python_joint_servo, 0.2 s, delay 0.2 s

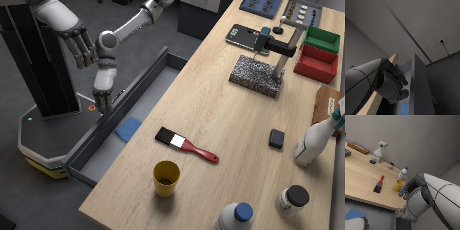R joints 99 19 -70 91 -123 70 -109, 553 232 1179, 12 13 -98, 86 48 17, 32, tips 15 27 134, 25 75 135, 6 75 135, -11 75 131. L joints 8 64 -53 128 -8 -48 63, 496 265 894, 27 1 -96, -90 36 -25, 9, tips 16 -36 134, 25 -61 136, 6 -61 135, -11 -58 131. Torso joints 815. Camera 1122 248 1618, -57 27 -78, 32 94 9
right.servo_j([1.721, 0.332, -1.224, 1.589, -2.152, 1.223, -1.907])
right.gripper.move(0.032)
right.move_thumb(0.015, 0.027, 0.134)
right.move_index(0.025, 0.075, 0.135)
right.move_middle(0.006, 0.075, 0.135)
right.move_ring(-0.011, 0.075, 0.131)
left.servo_j([0.147, 1.117, -0.932, 2.236, -0.147, -0.831, 1.102])
left.gripper.move(0.009)
left.move_thumb(0.016, -0.036, 0.134)
left.move_index(0.025, -0.061, 0.136)
left.move_middle(0.006, -0.061, 0.135)
left.move_ring(-0.011, -0.058, 0.131)
torso.move(0.815)

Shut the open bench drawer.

right.servo_j([1.720, 0.330, -1.225, 1.586, -2.153, 1.222, -1.908])
right.move_thumb(0.014, 0.027, 0.134)
left.servo_j([-0.157, 0.754, -0.816, 2.149, -0.794, -0.897, 1.372])
left.gripper.move(0.000)
left.move_thumb(0.017, -0.044, 0.135)
left.move_index(0.025, -0.055, 0.136)
left.move_middle(0.006, -0.054, 0.135)
left.move_ring(-0.011, -0.056, 0.131)
